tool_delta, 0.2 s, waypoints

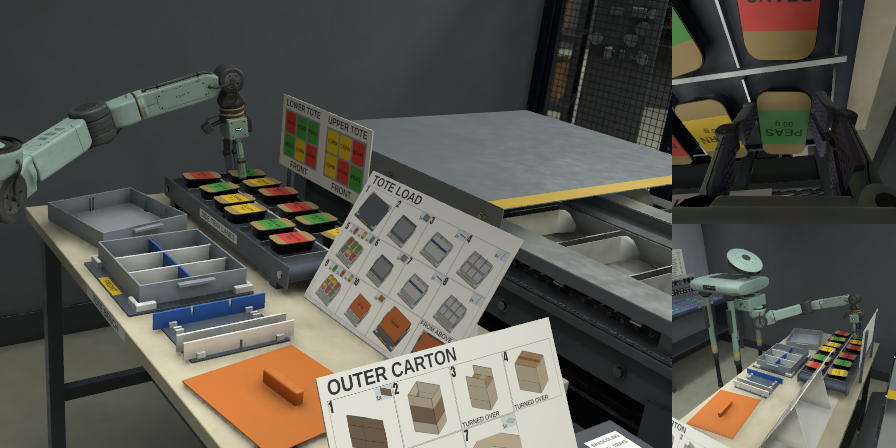R -208 624 2091, 13 99 7, -43 0 90, 58. Base. Camera 1549, 3 34 94, 100 -9 0

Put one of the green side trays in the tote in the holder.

R503482459500501499496 B499500500
